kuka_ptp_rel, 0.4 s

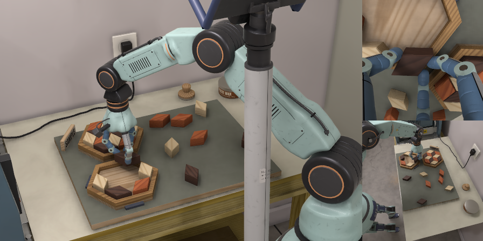R joints -40 44 74 -5 59 35, 447 389 82, -4 -2 -100, 99 13 -4, 31, tips 0 -41 147, 12 8 145, -12 9 145. Torso joints 289. Base. Camera -928 630 1111, 80 -24 -55, -30 -96 -1

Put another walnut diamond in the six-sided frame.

PTP_REL {A1 0.10, A2 1.26, A3 0.49, A4 -0.08, A5 -1.77, A6 0.07}
GRIP(16.4)
